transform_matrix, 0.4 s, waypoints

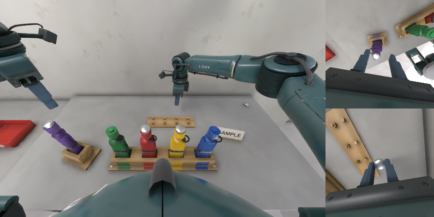R 574 -76 91, 1 0 -100, 99 -16 1, 26. L 354 310 292, 0 0 -100, -68 -74 0, 48. Base. Head 0 45. Camera 111 0 499, 71 0 -71, 0 -100 0
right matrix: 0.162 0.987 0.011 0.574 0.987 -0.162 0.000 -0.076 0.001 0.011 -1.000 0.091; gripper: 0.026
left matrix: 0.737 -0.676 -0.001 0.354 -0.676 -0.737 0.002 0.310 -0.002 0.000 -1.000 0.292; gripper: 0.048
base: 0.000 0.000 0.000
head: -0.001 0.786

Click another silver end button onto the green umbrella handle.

right matrix: -0.067 0.998 -0.002 0.496 0.998 0.067 0.000 -0.010 0.000 -0.002 -1.000 0.165; gripper: 0.000
left matrix: 0.994 0.113 -0.003 0.366 0.113 -0.994 -0.001 0.333 -0.003 0.000 -1.000 0.291
